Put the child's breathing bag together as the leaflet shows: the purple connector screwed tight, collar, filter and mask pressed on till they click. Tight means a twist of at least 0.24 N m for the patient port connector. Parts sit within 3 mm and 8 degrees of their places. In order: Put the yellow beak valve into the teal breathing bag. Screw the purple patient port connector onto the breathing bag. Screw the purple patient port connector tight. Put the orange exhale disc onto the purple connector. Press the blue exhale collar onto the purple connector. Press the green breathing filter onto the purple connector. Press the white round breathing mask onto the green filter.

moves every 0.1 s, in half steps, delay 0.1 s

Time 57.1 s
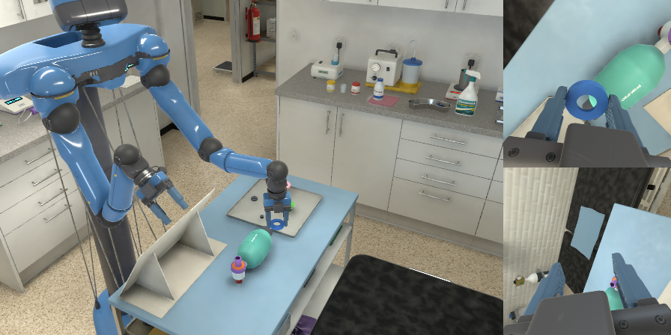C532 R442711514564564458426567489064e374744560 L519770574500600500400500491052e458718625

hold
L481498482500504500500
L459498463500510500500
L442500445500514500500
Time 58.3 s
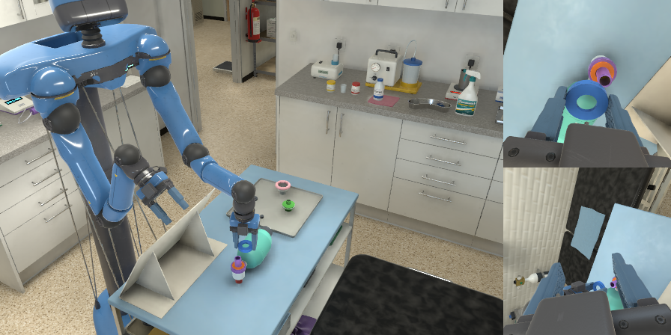C532 R443711514564564458426567489064e374744560 L487772543500600501402500520052e443715608

L476516477
L490510490500502502500
hold
hold
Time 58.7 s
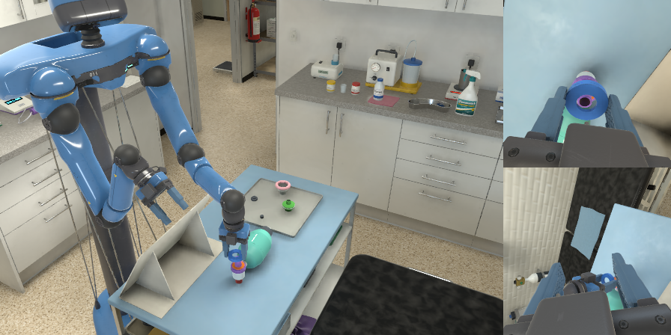C532 R443711514564564458426567489064e374744560 L482774538499600501403499524052e442713606

hold
hold
L502504519500498500500
L507510534500496500500
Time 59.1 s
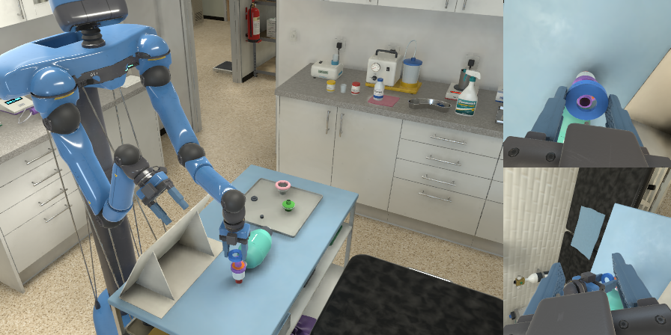C532 R443711514564564458426567489064e374744560 L483774538499600500403499524052e442715607

L507520534500496500500
L503526523
L502530511
L500528502
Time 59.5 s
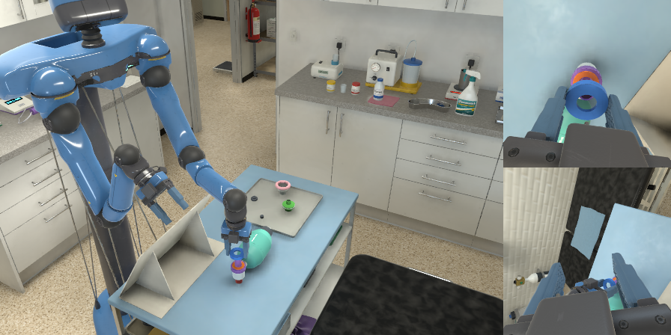C532 R443711514564564458426567489064e374744560 L484779544499600500402499522052e441719611

L500520500
L500510500
L500504500
L500502500
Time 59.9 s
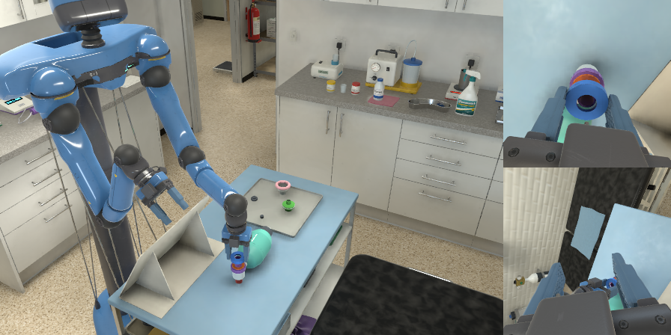C532 R443711514564564458426567489064e374744560 L484783544499600501402499522052e441719611

hold
L500502500
hold
L498502500
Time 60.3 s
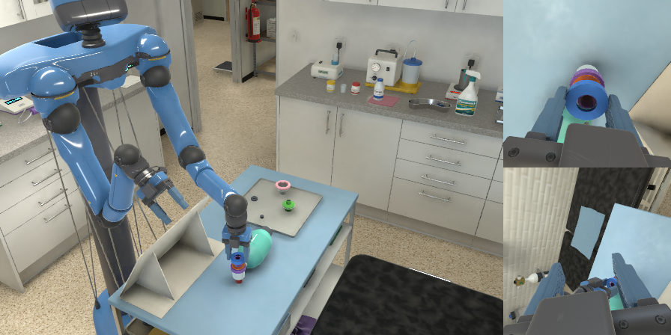C532 R443711514564564458426567489064e374744560 L484784544499600500402499522052e441719611

L498502502
L500502502
hold
hold
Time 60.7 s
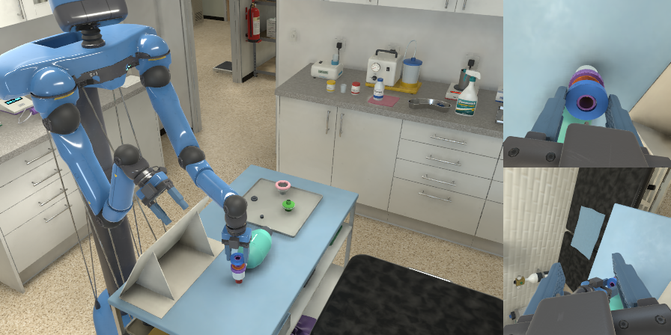C532 R443711514564564458426567489064e374744560 L484784544499600500402499522052e441719611

L500510500
L500522500
L500526500
L500524500
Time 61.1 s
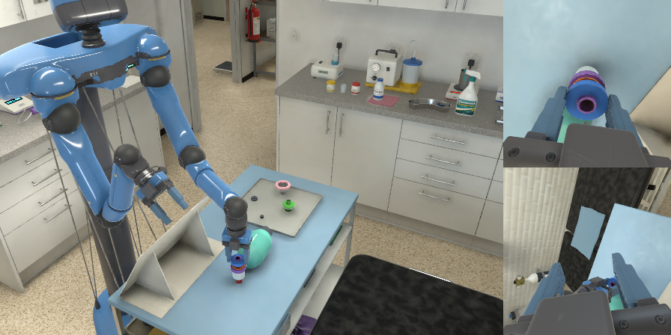C532 R443711514564564458426567489064e374744560 L484788544499600501402499522052e442718611

L500522500
L500520500
L498522502
L498530502
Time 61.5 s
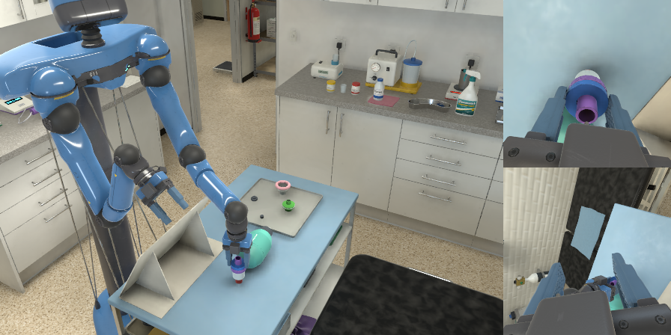C532 R442711514564564458426567489064e374744560 L484790544500600500402500522052e442717610

hold
hold
L499528504
hold
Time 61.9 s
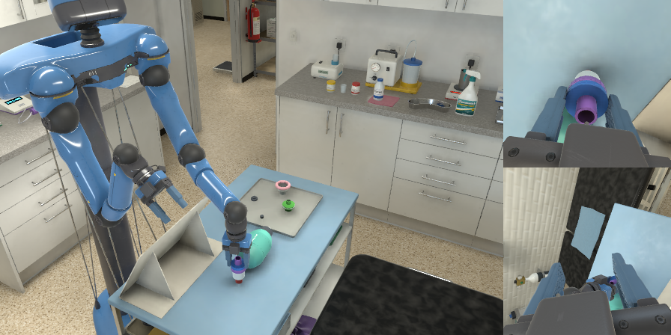C532 R442711514564564458426567489064e374744560 L484791544500600500402500521052e442717610

hold
L497516504
L497506504
L498498502
